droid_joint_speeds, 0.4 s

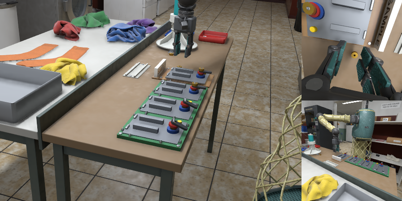R joints 94 84 59 126 -106 -68 -3, 496 -448 88, 0 1 -100, 74 -67 -1, 36. Torso joints 775. Camera 1073 864 515, -29 -86 -42, -95 30 5

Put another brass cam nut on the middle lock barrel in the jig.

[-0.03, 0.07, -0.07, -0.09, -0.04, 0.09, -0.48, 0.68, 0.000]
